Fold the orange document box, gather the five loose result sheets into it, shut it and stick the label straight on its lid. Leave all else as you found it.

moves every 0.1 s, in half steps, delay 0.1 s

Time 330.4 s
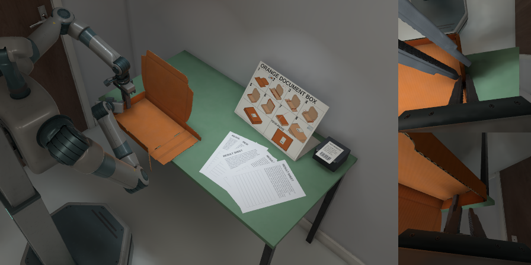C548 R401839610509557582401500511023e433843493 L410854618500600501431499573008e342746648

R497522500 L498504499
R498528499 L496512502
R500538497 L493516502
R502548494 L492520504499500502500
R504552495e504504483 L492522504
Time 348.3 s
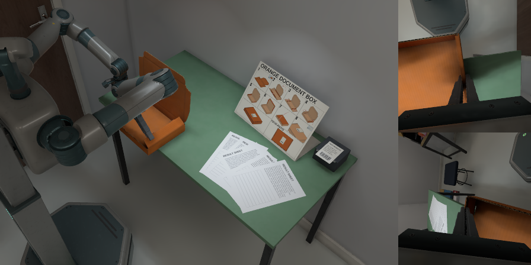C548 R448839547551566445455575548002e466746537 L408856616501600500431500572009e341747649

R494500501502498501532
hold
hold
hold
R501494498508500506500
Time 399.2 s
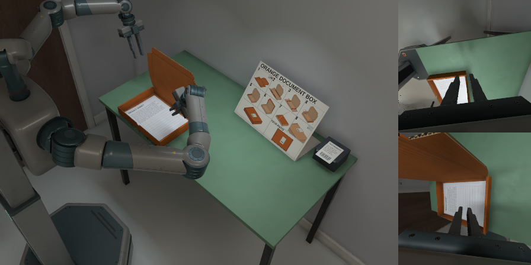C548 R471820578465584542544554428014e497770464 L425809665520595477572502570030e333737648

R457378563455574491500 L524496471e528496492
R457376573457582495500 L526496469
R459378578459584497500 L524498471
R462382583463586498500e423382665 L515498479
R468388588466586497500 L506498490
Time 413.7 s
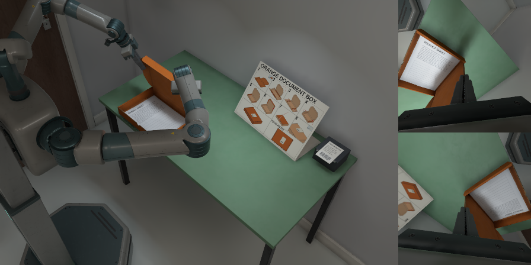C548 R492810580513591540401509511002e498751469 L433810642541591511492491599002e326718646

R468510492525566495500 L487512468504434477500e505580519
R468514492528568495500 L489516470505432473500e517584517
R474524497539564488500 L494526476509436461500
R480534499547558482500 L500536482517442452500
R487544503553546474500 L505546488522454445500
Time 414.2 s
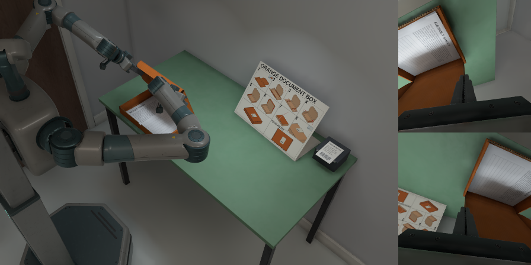C548 R487812578538580546418506556002e498760470 L431812636547580536447493584002e327732649

R496552505553530468500 L507556495528470445500
R501558506549518463500e485578503 L507562501534482447500e533638491
R506564508547508459500e466616490 L508566506538492451500e529638480
R514566512543504455500e459622487 L513572513541498454500e528634476
R514570512540502455500e453624487 L513572513540500458500e524630471
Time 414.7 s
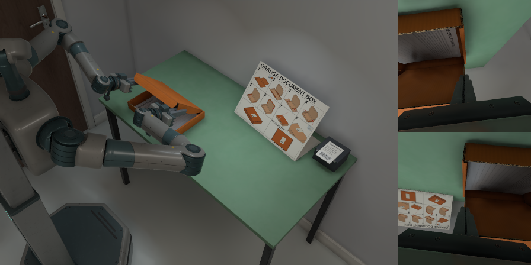C548 R486824580565545562432496574002e493782471 L432824635563544563428503570002e336760648

R509548508528500466500 L508554509530502470500e516594474
hold
hold
hold
hold
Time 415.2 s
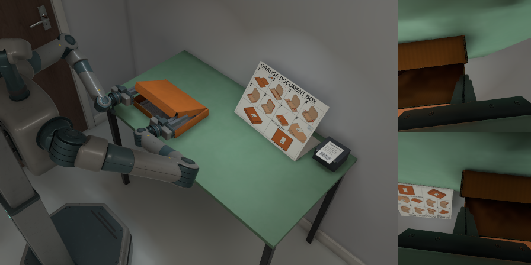C548 R488834581571517568431496573002e487798469 L434833637570517569429503571002e339778644

L498502499
hold
R486496488500500500540
R460496464500500500540
R430490437500500500540e491520480
R407484415500500500511e486528476
R409472424489496501500e493510489
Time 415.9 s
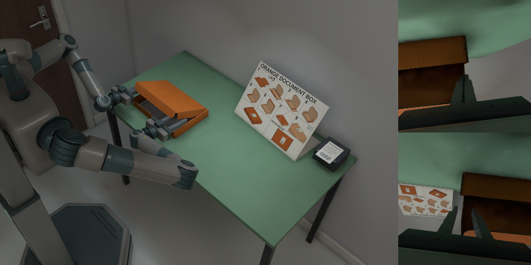C548 R482833576571518568431497573044e486800467 L434833636571517569430503571002e339778644

R425464461462488505500
R446452502437476507500
R456450528424466507500e536410554
R459450536424460504500e532404558
R461452540425454503500e527394564
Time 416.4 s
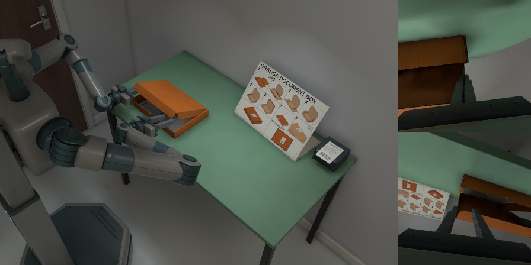C548 R467826568564537567425512565046e490792470 L434833636570517569430503571002e339778644

R466452544426450501500
R468454544428448499500
R471460544432446498500
R474464544434444497500
R477472543436442496500e486416577
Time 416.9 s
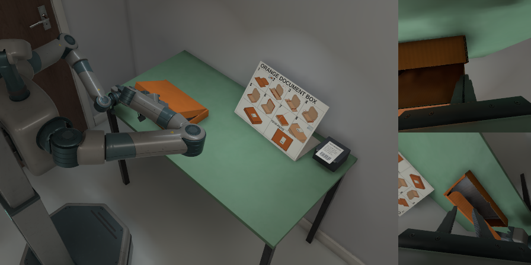C548 R459815579540576552409540512046e494766486 L434833636570517569430503571002e339778644

R478480545440438494500e477438577
R481496544444434492500
R486514545451430490500
R491534536462440489500
R499540526480462493500
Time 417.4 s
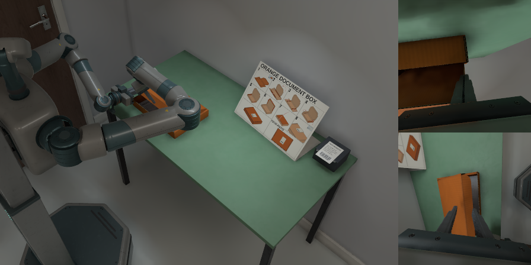C548 R455813590525593527421536450046e489751503 L434833636571517569430503571002e339777644

R506540515
R509540508
R508534506
hold
hold
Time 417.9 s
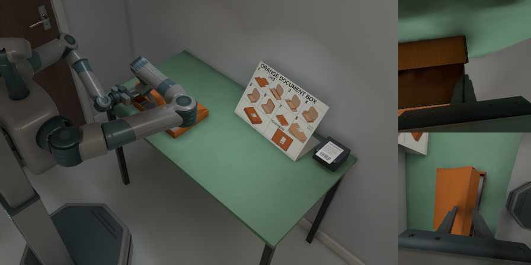C548 R456822594523595523432532434046e487755508 L434833636571517569430503571002e339777644

R498500499
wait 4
R501500498
hold
hold
L471500473499498502525e476532498
L444498448e461550496
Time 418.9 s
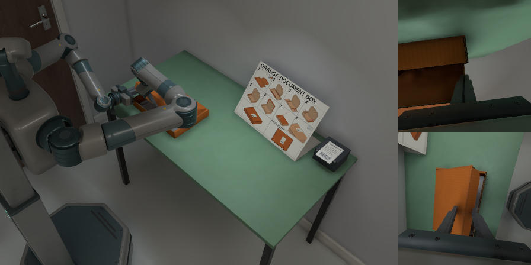C548 R456823594523595523432533434046e487755508 L434833636570517569430502571002e339778644

L430492434e451562493
L435484438e457554493
L439482442e455558488
R498502499501500498500 L442484451e446560486
R497520495506500492500 L441488493501500498500e419540497
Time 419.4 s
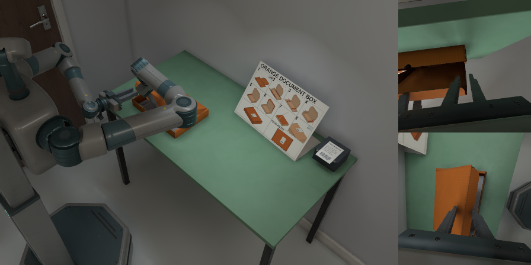C548 R456823594523594523432533434046e487755508 L420832623570518569429503571027e330789642

R492538491513500485500 L438494540e400500513
R489554488518500481500 L437496572e393466525
R489558488521500478500 L440498578e401454525
R487560487521500478500 L461498553
R487556487519500480500 L481498526
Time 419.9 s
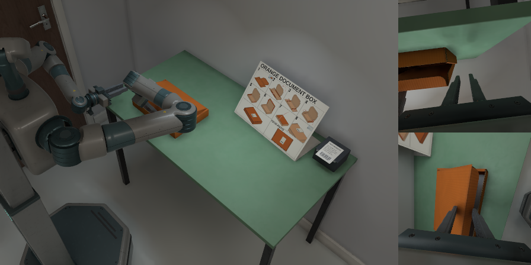C548 R455832593536587534438549439046e487761507 L407831633570517569429503571027e309790645

R491536489513500487500
hold
hold
hold
hold
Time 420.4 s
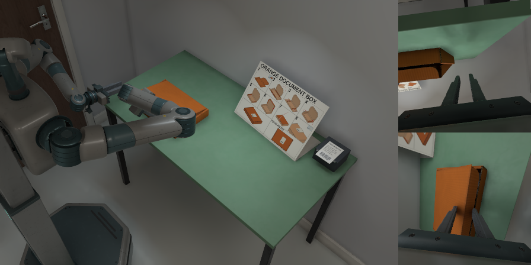C548 R453838592542581541442559444046e486769507 L405831635570517569429503571027e305787646

hold
L501498496
L503498497
hold
hold
L500498497
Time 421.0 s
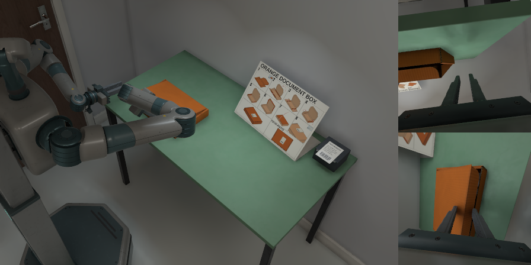C548 R453838591542581541442558444046e486769507 L406831635570517569429503571027e305788645

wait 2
R503498500500500500490
R504496501
R504506501504500495497
R501514498508500494500
R498516496508500494500
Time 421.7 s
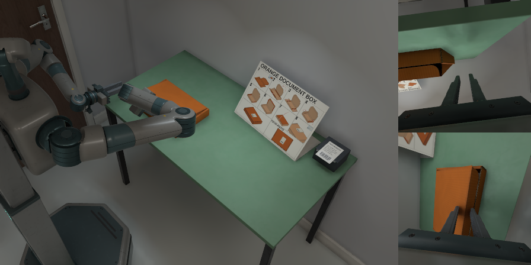C548 R454838592543581541442559444034e486769507 L406831635570517569429503571027e305788645

R500510497
hold
hold
R502502501496500502490
R505496504496500502490
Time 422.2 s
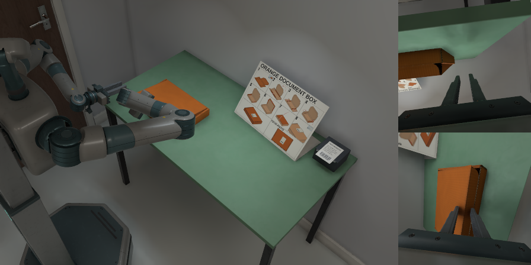C548 R454839592546577545444564447035e485771506 L406831635570517569429503571027e305788645

R506496505499500502492
hold
hold
R498496496500500500500
hold
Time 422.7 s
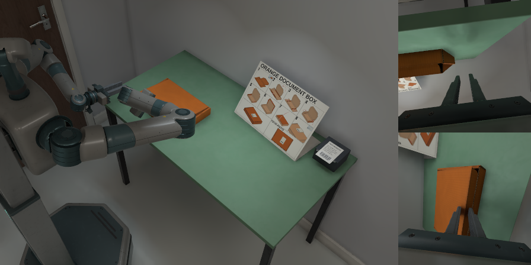C548 R455838593545578544444563446022e485770507 L406831635570517569429503571027e305788645

hold
hold
R500502497
R500506497
R500508497
hold
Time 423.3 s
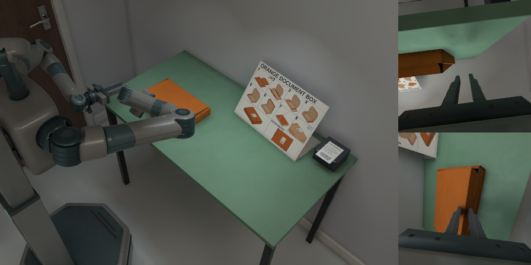C548 R455838593545578544444563446022e485770507 L406831635570517569429503571027e305788645

hold
hold
hold
R502512494487500513525 L525494520501512514500
R504522495478500523500 L548490543501526530500e484414526
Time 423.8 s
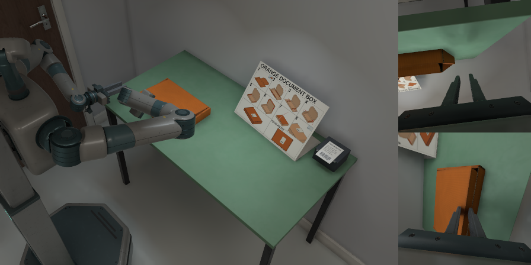C548 R454839593545578543444562446023e485771507 L406831635570518569430502571027e305788645

R504536495482500522500 L561488551501538543500e479380532
R500546497490500512500 L559492539500542550500e487374528
R498550496 L556494523501546555500e502370523
R500542497 L552496512501548558500e523366516
R500528497e497516500 L549498507501550558500e539368509
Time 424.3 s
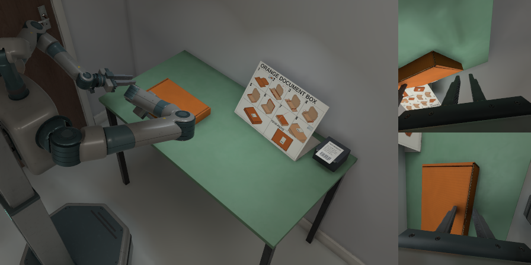C548 R455848592536587535438550440048e485772506 L419830644577543547457480588027e302765651

R500508497 L546500502501550558500e562366500
R501474496499500502500 L543502499498550558500
R504438495497500503500 L541502498499548557500
R518430491495500506500 L530496499500538547500
R531448484491500511500 L520494498502528535500e619374448
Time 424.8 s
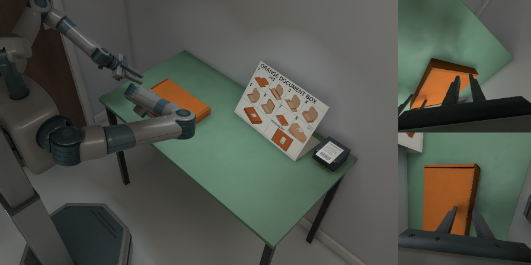C548 R455845593536587535438550440048e486771506 L428831645565573521501471596027e318733650

R541472482488500514500 L511496499501522530500e591422456
R544480485488500514500 L511500499501520527500e572458466
R547484484487500513500 L513502500501520527500e564476473
R550488487486500514500 L513506497501522527500e555494481
R553490487486500514500 L515506494501522527500e543516492
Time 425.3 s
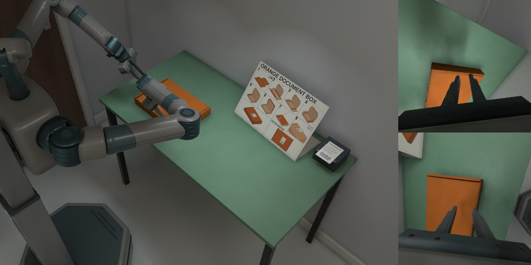C548 R465837589527593526433537436048e490763500 L433831646547587510528474592027e336714642

R553494487486500514500 L513506490501524527500e530542504
R561494486484500516500 L514508493500526531500e528564510
R581500487481500520500 L517514496501534540500e546586507
R600508490477500525500 L521524497502540548500e575604495
R607518493475500526500 L522536495500542550500e597602477
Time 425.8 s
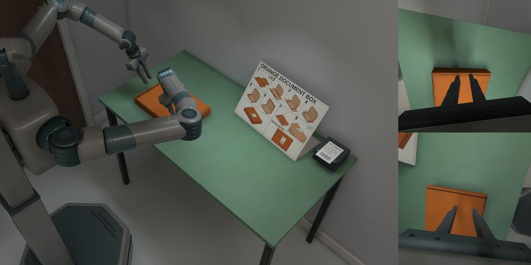C548 R478836587516598515430521432048e492760496 L436833645528596503550482585027e344723642

R600526495477500525500 L518544494501538545500
R566534495 L509548495501526530500
R528540497495500506500 L503548497
R504548495 L497550497
R497550497 L496548499
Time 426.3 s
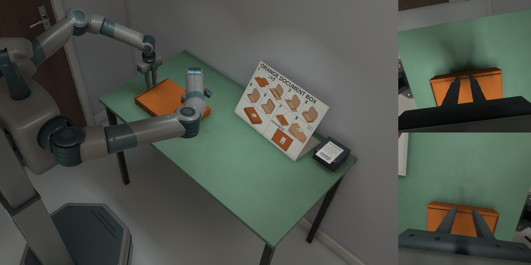C548 R497844586499600500428499430048e489763502 L440844645499600499572501570027e362740637

R497542497 L496544499
R497544497
hold
R498538496 L494538501
R498514496 L494514501
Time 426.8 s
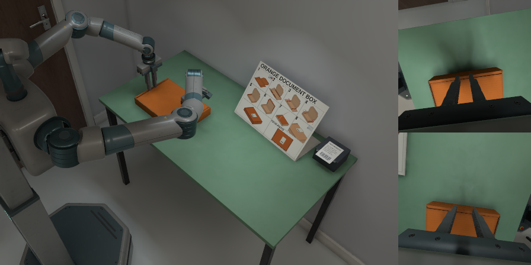C548 R497844586499600501428500430047e488765503 L440844645501600500572499569027e364743636

R498482496 L494482501e493480502
R498440496 L494440501e490456502
R497406497 L496404499e486440501
R494412495 L495412493e491450498
R492452494 L492452494
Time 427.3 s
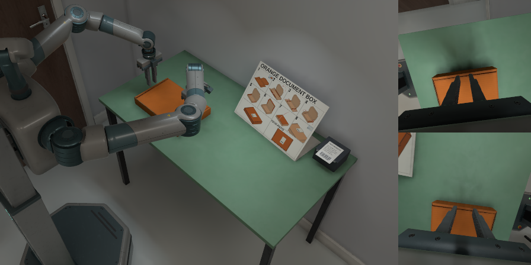C548 R497835587500600500428500430048e490760501 L441834645500600500572500570027e361736637

hold
hold
hold
hold
hold
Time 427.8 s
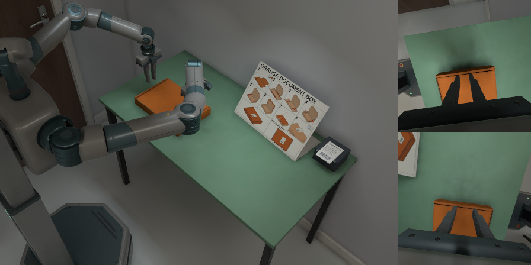C548 R497832586500600500428500430048e490757501 L440832645500600500572500570027e360733637

R495496496
R497496497 L496496499
hold
hold
R497498497
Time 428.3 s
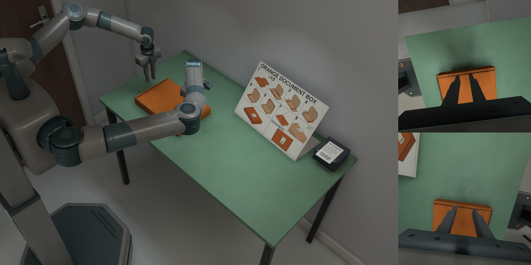C548 R497831586500600500428500430048e490757501 L440831645500600500572500570027e360732637

hold
hold
R513482487515500482482 L499490494
R526466478532500464500e533478408 L501482490
R542454465547500450500 L503472484
R563452456555500444500 L503468481
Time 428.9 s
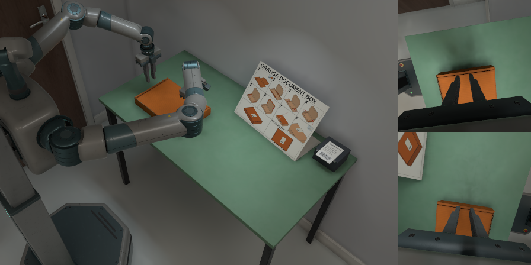C548 R499829585510599509429513431030e493755493 L440830645500600500572500570027e360731637

R587456452561500439500 L504466483
R611466452561500439500 L504466485
R628476453557500441500 L504466485
R639486455552502444500 L504466485
R634496458545502452500 L504468485e511484491
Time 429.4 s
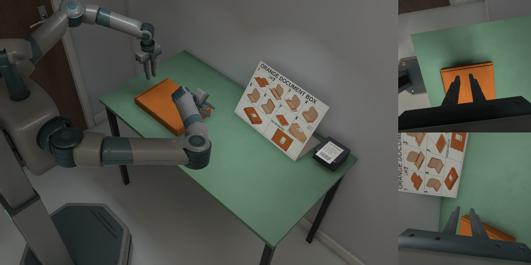C548 R520820575551571548448570451030e498760459 L441822641500600500572500570027e360728636

R590500471530500467500 L501478490
R541500485
hold
hold
hold
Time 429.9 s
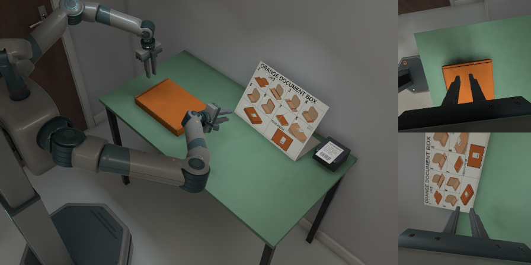C548 R538820569564547561466588468030e496769445 L442818639500600500572500570027e360725635

L498498499
hold
R500500500
hold
hold
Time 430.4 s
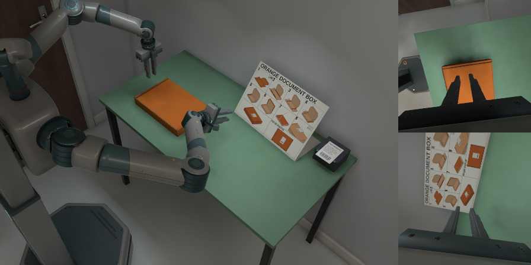C548 R538820569564547561466588468030e496769445 L442818639500600500572500570027e361725635

hold
hold
B500497500
B500491500
B500482500
B500472500
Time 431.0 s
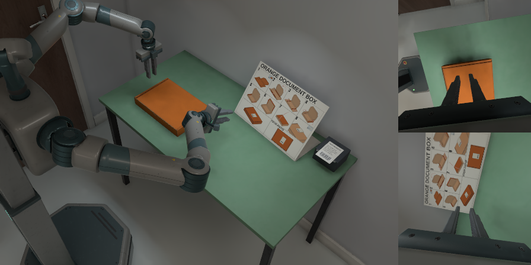C548 R539820569564547561466588468030e497769444 L443819638500600500572500570027e362725634

B500463500
B501456500
B501449499
B500443499
B500439500
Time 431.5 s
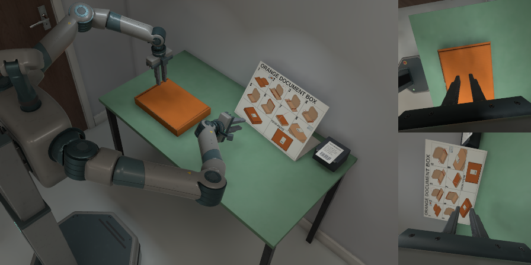C548 R554820553564547560466588468030e512769429 L458819623500600500572500570027e377725619

B501435500
B501433499
B500432499
B500432500
B501434500
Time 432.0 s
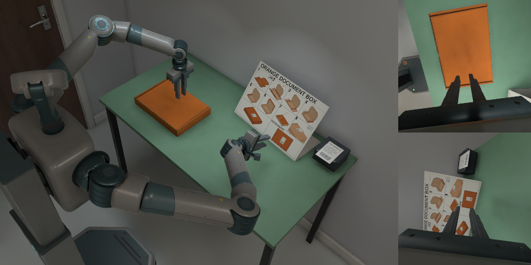C548 R580820527564547560466588468030e537769403 L484819597500600500572500569027e402725593

B501438499
B500442499
B500447500
B501453500
B501460500
